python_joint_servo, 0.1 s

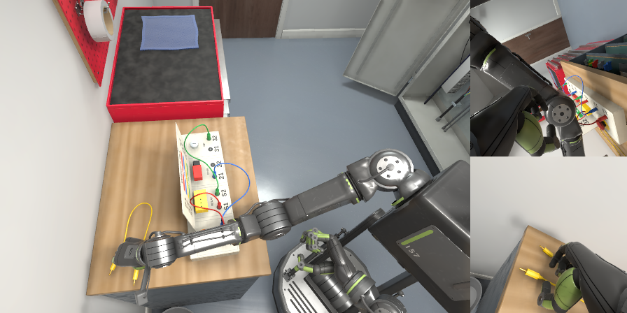R joints 58 16 7 43 -16 -69 30, 676 -461 31, 0 -1 -100, 71 -71 1, 15, tips 17 25 106, 17 68 108, 6 44 74, -10 40 66, -21 39 59. L joints 80 14 -91 122 34 -25 -31, 312 -217 208, 60 -74 -31, 78 63 1, 15, tips 17 -26 106, 17 -68 108, 6 -44 74, -10 -40 66, -21 -39 59. Torso joints 469. Base. Camera 568 -195 901, -35 -40 -85, -81 58 6
right.servo_j([1.019, 0.280, 0.124, 0.745, -0.276, -1.207, 0.516])
right.gripper.move(0.015)
right.move_thumb(0.017, 0.025, 0.106)
right.move_index(0.017, 0.068, 0.108)
right.move_middle(0.006, 0.044, 0.074)
right.move_ring(-0.010, 0.040, 0.066)
right.move_little(-0.021, 0.039, 0.059)
left.servo_j([1.403, 0.237, -1.581, 2.129, 0.587, -0.443, -0.539])
left.gripper.move(0.015)
left.move_thumb(0.017, -0.026, 0.106)
left.move_index(0.017, -0.068, 0.108)
left.move_middle(0.006, -0.044, 0.074)
left.move_ring(-0.010, -0.040, 0.066)
left.move_little(-0.021, -0.039, 0.059)
torso.move(0.469)
base.move(0.000, 0.000, 0.000)

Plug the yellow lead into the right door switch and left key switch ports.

right.servo_j([1.016, 0.279, 0.123, 0.714, -0.281, -1.178, 0.531])
right.gripper.move(0.014)
right.move_thumb(0.017, 0.027, 0.106)
right.move_index(0.017, 0.066, 0.107)
left.move_index(0.017, -0.069, 0.108)
left.move_middle(0.006, -0.044, 0.075)
left.move_little(-0.022, -0.039, 0.059)
